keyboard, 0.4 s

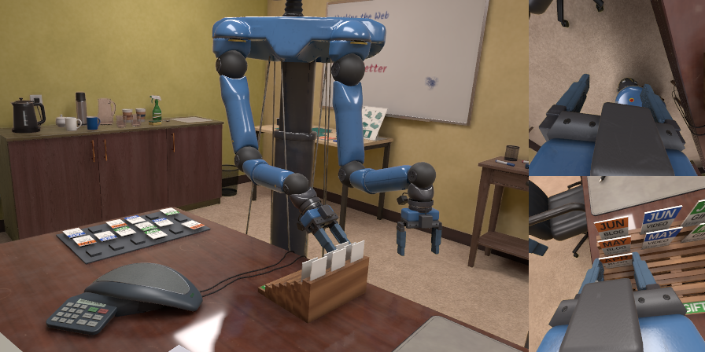R 222 479 1083, 52 60 -61, -75 -2 -66, 53. L 471 511 1152, 5 99 -9, -99 4 -11, 94. Base. Camera 598, 1 25 97, 100 -3 0

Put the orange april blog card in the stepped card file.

R> a1 f6 s1 i1 l1 x5
